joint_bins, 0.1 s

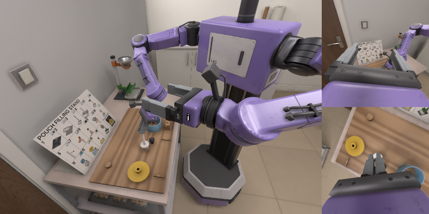R joints 83 41 71 111 23 83 72, 519 -143 158, 46 -9 -88, -20 -98 -1, 9. L joints 128 54 44 107 47 -41 67, 546 80 488, 27 -96 -7, -96 -26 -14, 94. Torso joints 835. Base. Camera 733 351 710, -45 -65 -62, -79 61 -6

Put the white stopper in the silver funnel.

130 129 129 130 130 130 126 0 128 128 128 128 128 128 128 255 128 128 128 128
